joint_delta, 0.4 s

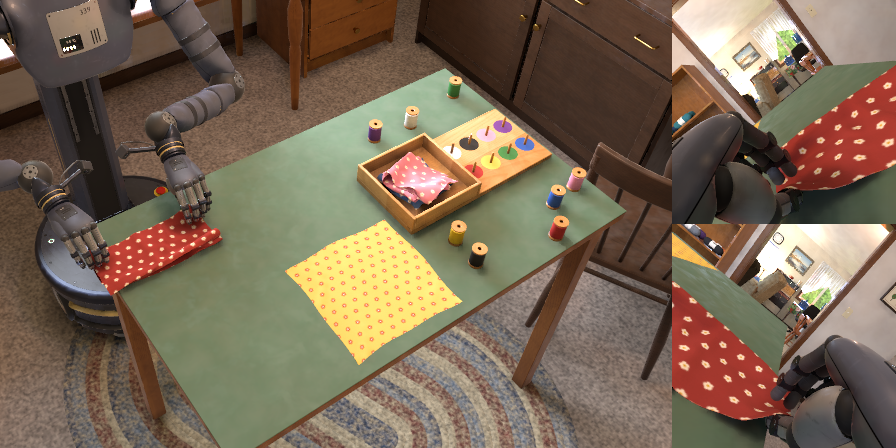R joints 37 56 -60 118 -6 -50 74, 568 -206 23, 54 6 -84, 83 11 54, 10, tips 15 34 124, 21 60 125, 4 59 125, -13 59 121, -28 62 110. L joints 31 18 -55 109 -18 -67 56, 570 9 23, 54 -8 -84, -83 13 -54, 10, tips 15 -34 124, 21 -60 125, 4 -60 125, -13 -59 121, -28 -62 110. Torso joints 641. Base. Camera 1648 -442 1310, -51 42 -75, 59 80 4

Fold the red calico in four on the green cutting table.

R488508503517491493506501t500500500i500500500m500500500r500500500l500499500 L489503498518492490500499t500500500i500501500m500500500r500500500l500500500 B500500500
